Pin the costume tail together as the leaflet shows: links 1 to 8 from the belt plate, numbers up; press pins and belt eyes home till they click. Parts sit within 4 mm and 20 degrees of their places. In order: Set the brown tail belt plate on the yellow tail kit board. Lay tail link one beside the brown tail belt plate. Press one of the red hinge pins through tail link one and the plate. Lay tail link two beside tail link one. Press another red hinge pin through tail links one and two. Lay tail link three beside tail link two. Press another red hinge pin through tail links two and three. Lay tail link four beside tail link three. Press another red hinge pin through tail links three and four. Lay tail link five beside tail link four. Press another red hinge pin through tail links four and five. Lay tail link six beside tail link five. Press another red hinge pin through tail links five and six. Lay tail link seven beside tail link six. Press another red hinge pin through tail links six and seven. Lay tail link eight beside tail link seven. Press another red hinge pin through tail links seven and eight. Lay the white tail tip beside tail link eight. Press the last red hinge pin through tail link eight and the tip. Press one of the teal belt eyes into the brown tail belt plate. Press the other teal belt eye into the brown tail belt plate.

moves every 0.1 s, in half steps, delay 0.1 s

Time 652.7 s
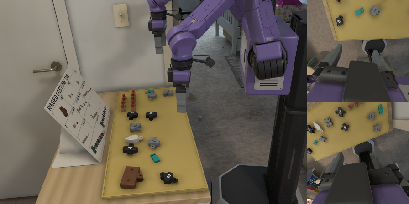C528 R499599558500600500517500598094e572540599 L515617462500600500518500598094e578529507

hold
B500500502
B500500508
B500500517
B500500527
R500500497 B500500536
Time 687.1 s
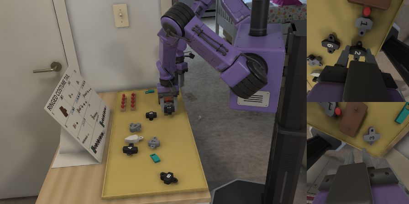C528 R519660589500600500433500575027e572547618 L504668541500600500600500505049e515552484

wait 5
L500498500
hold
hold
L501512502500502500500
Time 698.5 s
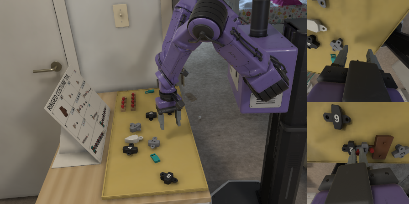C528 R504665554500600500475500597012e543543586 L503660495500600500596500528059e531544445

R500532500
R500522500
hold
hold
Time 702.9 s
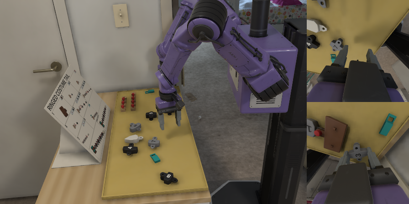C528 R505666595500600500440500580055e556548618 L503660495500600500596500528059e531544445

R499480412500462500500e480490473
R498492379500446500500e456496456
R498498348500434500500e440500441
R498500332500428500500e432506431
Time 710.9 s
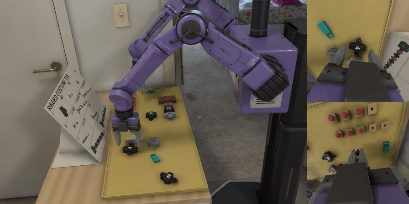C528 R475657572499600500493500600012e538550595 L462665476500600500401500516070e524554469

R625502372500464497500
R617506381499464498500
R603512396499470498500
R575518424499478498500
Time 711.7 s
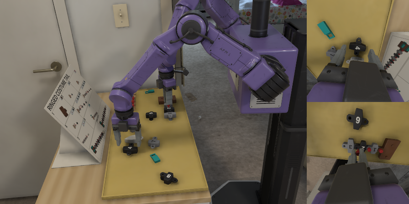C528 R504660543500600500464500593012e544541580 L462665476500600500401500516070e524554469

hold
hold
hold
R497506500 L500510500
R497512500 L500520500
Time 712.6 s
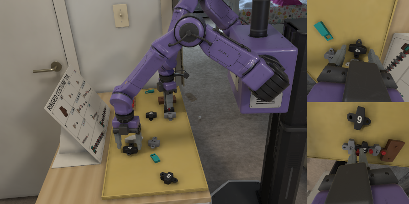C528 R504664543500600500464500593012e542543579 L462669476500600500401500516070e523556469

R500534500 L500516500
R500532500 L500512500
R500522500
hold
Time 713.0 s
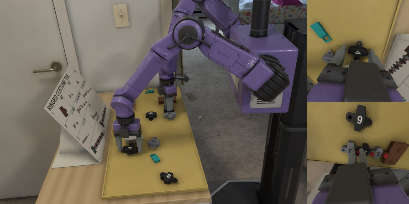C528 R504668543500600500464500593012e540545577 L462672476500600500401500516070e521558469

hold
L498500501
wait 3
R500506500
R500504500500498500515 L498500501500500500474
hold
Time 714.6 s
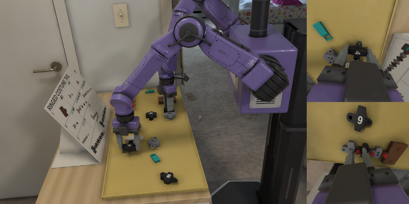C528 R504666543500600500463500593027e541544578 L462668476500600500401500516057e523555469

R426486546500514500500 L524464522502542499500
R390496568500522500500 L538486536500572500500
R366500586500526500500 L552496550500600500500e517476483
R351500596500530500500 L561498561500620500500e517476480
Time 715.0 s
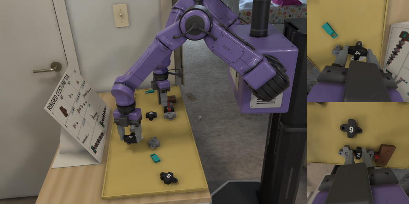C528 R495663548500600500469500595027e539546583 L465661479500600500406500534057e527550468

R345500601500530500500 L568498566499630498500e515478477
R342500604501532502500 L569498567500634500500
R343502602501530502500 L569500567500634500500
R354504596501528502500 L569500567502634499500
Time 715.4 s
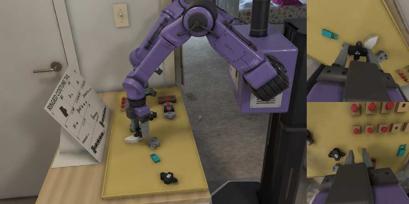C528 R474663561501600500482501598027e532556589 L474661487500600500440500580057e530546465

R372508584501526502500 L572500568500636497500
R405512561501518502500 L572500568499636498500
R438516538500512503500 L572500568500636500500
R469512518500506503500 L572500568500634500500e492508484
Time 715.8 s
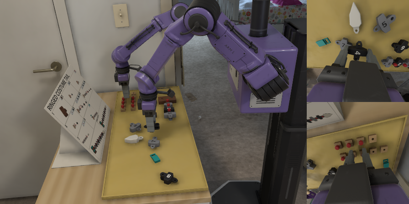C528 R450664577501600500499500600027e524571590 L486661499500600500518500598057e531545462

L572498568502634499500
L569500567502632499500
L565504563502628499500
L556518555500610500500
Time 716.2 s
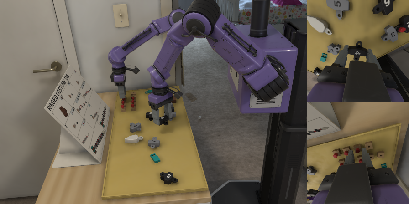C528 R446665579500600500501500600027e522576590 L497661510500600500579500561057e529546460

L546534542500588500500
L530544527500556500500
L517544514500532500500
L507532505
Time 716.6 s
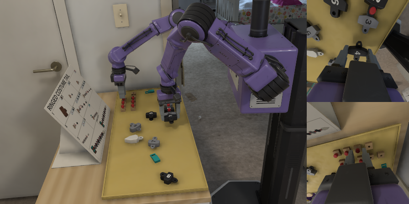C528 R446665579500600500501500600027e522575590 L505664517500600499599500512057e526550462

hold
R500500500 L501506502
hold
hold
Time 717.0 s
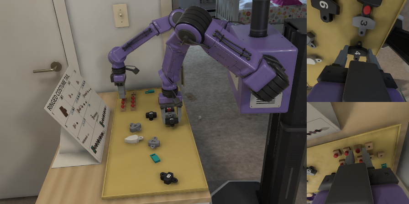C528 R446665579500600500501500600027e522575590 L505669518500600500600500506057e524552464

hold
R500504500 L500512503
R502508499 L499522506
R502512499 L501526507
R502514499 L499520511
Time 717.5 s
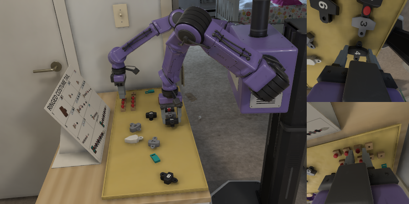C528 R446666579500600500501500600027e522576590 L506670518500600499600500507057e524553465

R500514500 L498512517e491514508
R500512500 L499504524e492514509
R500510500 L499500530e495512512
R500508500 L499500530e497510518
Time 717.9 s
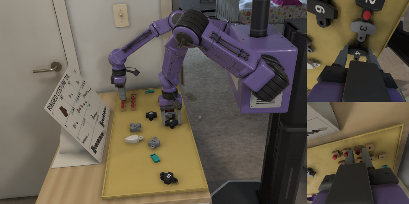C528 R446668579500600500501500600027e521577589 L505672520500600499600500506057e523555467

R500506500 L499500527e498508517
L500500518e499506511
L499500511e498504507
R502500499500500500473 L499500506502500499510e500502503
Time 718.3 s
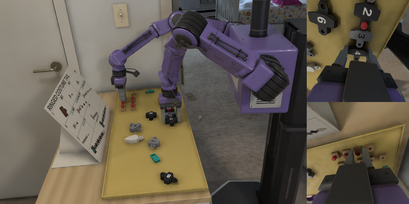C528 R446669579500600500501500600027e521578589 L505672525500600499600500507057e522557470

Le498500501
hold
R500500500 L500500500
R500498500 L500498500
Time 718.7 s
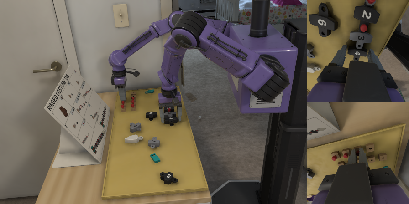C528 R446669579500600500501500600012e521577589 L505672526501600500600500507067e522557470

R500484500 L500482500
R500466500e506484508 L500464500
R500442500e512472511 L499448498500502500500
R502432499 L496442498500508500500
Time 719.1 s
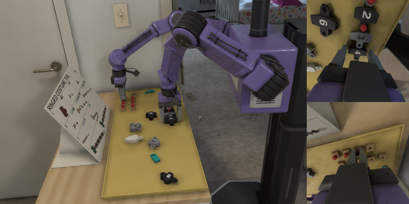C528 R446667579500600500501500600012e522576590 L505671526501600500600499507067e523556469

R502438499 L485456494500528500500
R505460496 L471474493500552500500
R512480490502498499500 L450492487500584500500
R522494482502494499500 L436498486500608500500
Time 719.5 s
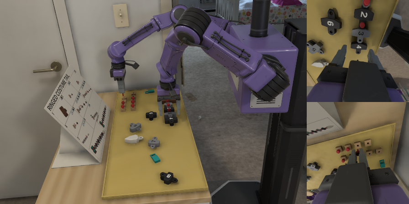C528 R446658579499600500501500600012e524572591 L504663525500600500600500499067e523553464

R538498468502490499500 L426500481500624500500e452570439
R557500453500486500500 L424500480500632500500e456574441
R575498437500482500500 L421500477501636502500e461576444
R590498427500478500500 L420500479501638502500e467574454
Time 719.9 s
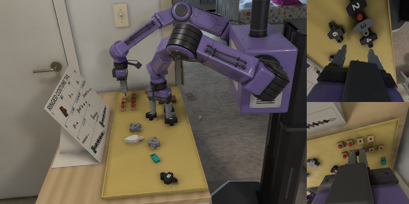C528 R451657575500600500497500600012e526567591 L493663523501600500579499438067e516563456

R601498418499474498500 L420500479501638502500e472572461
R607500413499472498500 L421500480501638502500e476572468
R612500409499472498500 L420502479501636502500e480570475
R612500409499472498500 L422502479501634502500e483566483
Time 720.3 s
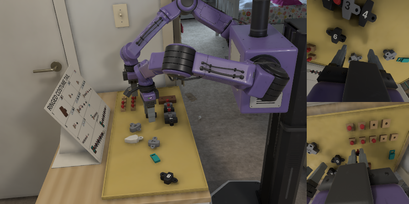C528 R466657563499600500485500599012e531556589 L480663519501600500516500401067e511574449

R615498410500472497500 L426504481500626503500e487560490
R613500408500472497500 L436508483500612503500
R612500409500472497500 L453512487498584501500
R610502411499472498500 L470516492500554500500
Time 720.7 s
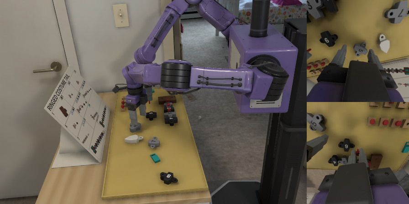C528 R483657549500600500470500595012e537548584 L469663516500600500449500414067e509584447

R601506418499476498500 L485512497500528500500
R590512430500478500500 L494508499
R564518449500484500500
R543520467
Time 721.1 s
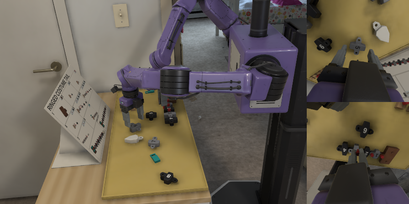C528 R499658536500600500457500590012e542543577 L465665515500600500430500429067e508588447

R522516482
R509510492499498498500
hold
R500500500
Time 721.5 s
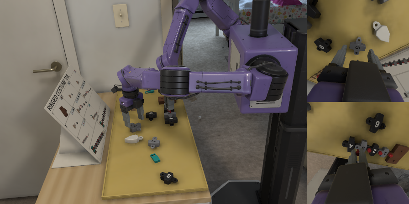C528 R505660532500600500453500588012e542543573 L465665515500600500430500429067e508588447

hold
hold
R499506498 L500510500
R497514497 L502520499
R497522497 L502528499
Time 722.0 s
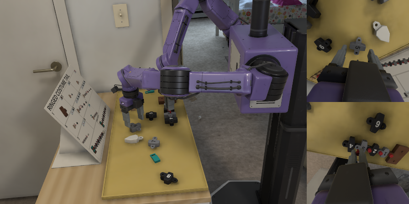C528 R505661531500600500453500588012e542543574 L465665515500600500430500429067e508588447

R499528498 L502530499
R502534499e482518491 L500528500
R502536499 L500524500
R502534499 L501518502
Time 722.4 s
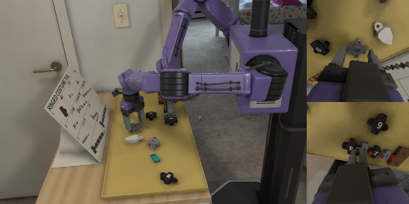C528 R504664531500600500453500588012e540545572 L465670515500600500430500429067e508590448

R500530500 L500512500
R500522500
L500504500500502500500
R500512500500500500500 L500502500
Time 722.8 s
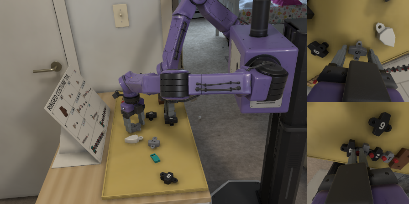C528 R504668531500600500453500588012e538547571 L465672515500600500430500429067e508591448

hold
hold
hold
R500504500
R500502500500500500515 L497500500500500500474
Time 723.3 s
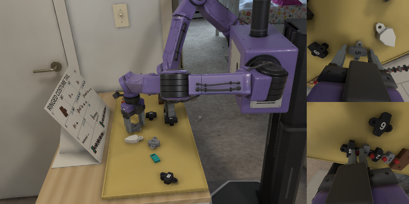C528 R504669531500600500453500588012e538548570 L465672515500600500429500429067e508591448

hold
hold
hold
R501496502 L501496502
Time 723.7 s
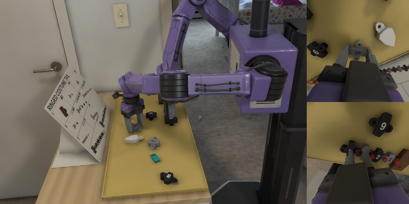C528 R504669531500600500453500588027e538548570 L465672515500600500429500429054e508591448

R500484500 L501482502
R498472501 L500464500
R495464504 L502444499500498500500e504474489
R489464512500504500500 L504432499500494500500e505468488
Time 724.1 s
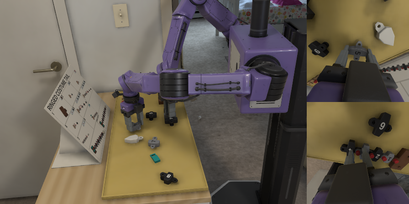C528 R504667531500600500453500588027e538547571 L465670515500600500429500429054e508590448

R469474534500510500500 L512442498500482500500
R443486560500518500500 L522460495500464500500
R415494592500528500500 L538482492500434500500
R393500612500534500500 L554494489500408500500
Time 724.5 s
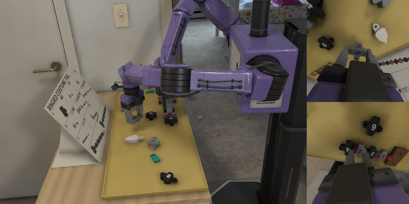C528 R502663534500600500455500589027e540545575 L466662515499600500433500426054e509585446

R382500627500538500500e471538571 L567498486500386500500e516446479
R376500632500540500500 L575498484502376499500e520442481
R374500636500542500500 L578500484500370497500e523440484
R376502635501540502500 L580500483500368497500e526434491
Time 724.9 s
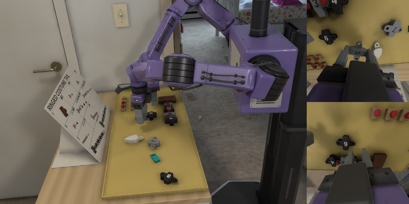C528 R483663553500600500474500597027e535550585 L475660513499600500483500401054e511577442

R384504626501538502500 L577500483499368498500e528432500
R398508611501532502500 L578500482499368498500
R426512583501524502500 L578500482499368498500
R451516554501516502500 L578500482499368498500
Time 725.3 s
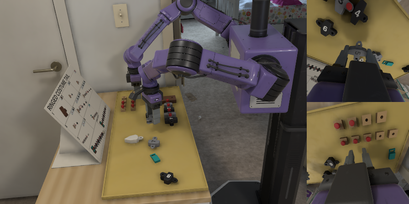C528 R465663573500600500495500600027e530560593 L488660511499600500552501414054e516566442

R475512526 L577500483500372500500e542428525
L572504484500376500500
L561518486500394500500
L549534487500416497500
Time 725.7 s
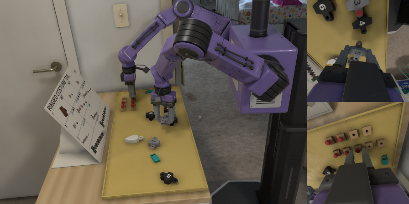C528 R459665580500600500502500600027e528565594 L500661508499600500595501468054e522555445

L530544493500448497500
L517542496500472500500
L507530499
R500500500 L503516500500496500500
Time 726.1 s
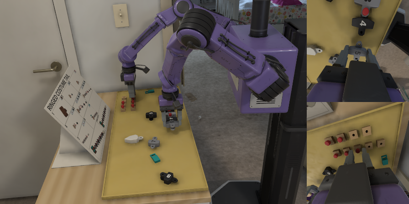C528 R459665580500600500502500600027e528565594 L506665507500600500600500503054e524551451

hold
hold
hold
R500504500 L500512500
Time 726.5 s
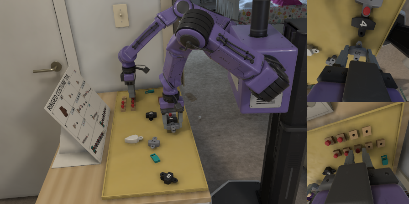C528 R458665580500600500502500600027e528565594 L506668507500600500600500506054e524552453

R502508499 L500522503
R502512499 L499528506
R502514499 L501522510
R500514500 L498512517
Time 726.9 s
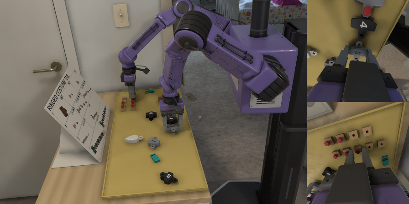C528 R459666580500600500502500600027e527565594 L506671507500600500600500506054e523553454

R500512500 L499506524
R500510500 L499502530
R500508500 L500500531e494510518
R500506500 L499500527e493508514
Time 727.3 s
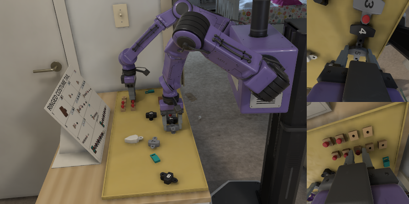C528 R459668579500600500502500600027e527566594 L506672511500600500600500506054e522554457

L498500520e495506509
Le497504505
R502500499500500500473 L499500506501500502510
hold
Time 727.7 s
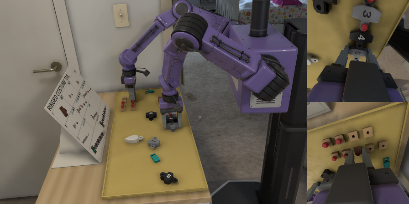C528 R459669580500600500502500600027e526566594 L506672514500600500600500506054e521555459

R500500500
hold
hold
hold
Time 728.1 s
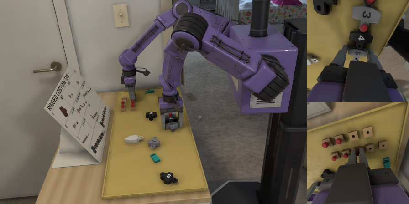C528 R459669579500600500502500600012e526567594 L506672514500600500600500506064e521555460

R500498500 L502498499
R500484500 L502486499
R500466500 L500470500
R500442500 L499452498
R502430499 L496442495
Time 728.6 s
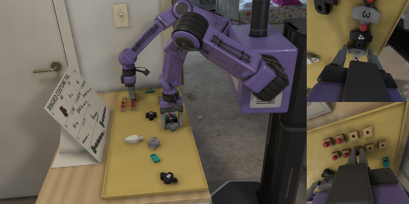C528 R458667580500600500502500600012e527566594 L506671514500600500600500506064e522554459

R506440495 L486452483500502500500
R511458488500496500500 L470468467499504498500
R526480465500490500500 L443484441499506498500
R544492440499482498500 L420492416499508498500e490522420
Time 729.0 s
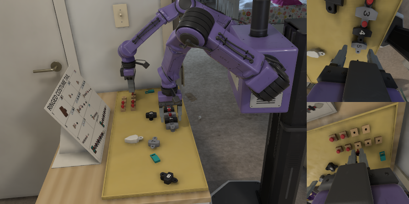C528 R459658579499600500502500600012e530560594 L505664513499600500600501506064e524551454

R569498408499474498500 L400494396500508500500e490530407
R589498384500468500500 L395496387500510500500e493536404
R601498369500462500500 L401496390500508500500e496534417
R607500363500460500500 L413498406498508501500e497532434
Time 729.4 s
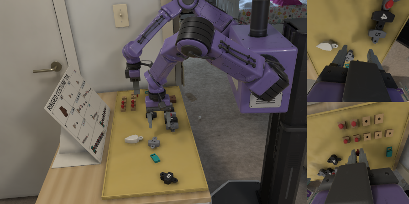C528 R468657567500600500490500599012e533554591 L490662498500600500600500501064e523555440

R609500362499458498500 L438498432498506501500
R610502364500458497500e522470445 L460498458
R610500364499460498500e519474442
R609500365499460498500e518480438
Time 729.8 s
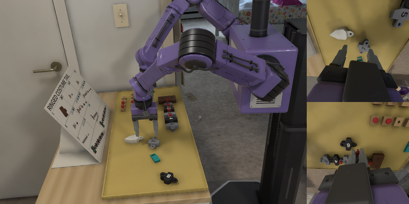C528 R484657546499600500468500595012e538547582 L479662485500600500600500497064e523559431

R599506375499464498500e514486436 L497500497
R585512393499468498500e508496438
R561520420499476498500e502504452
R539520450e497506466
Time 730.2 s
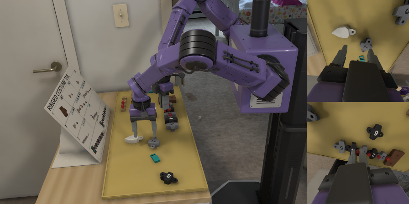C528 R500658526500600500450500587012e540545572 L478662484500600500600500497064e523560431

R519516473500492500500e496506483
Re496504493
hold
hold
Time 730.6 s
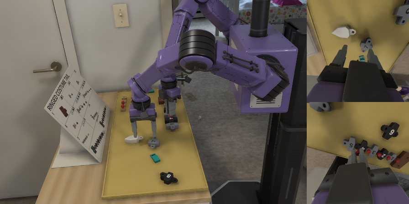C528 R505660520500600500444500583012e540546568 L478662484500600500600500497064e523560431

hold
R500506500
R499514498
R499524498
R499530498
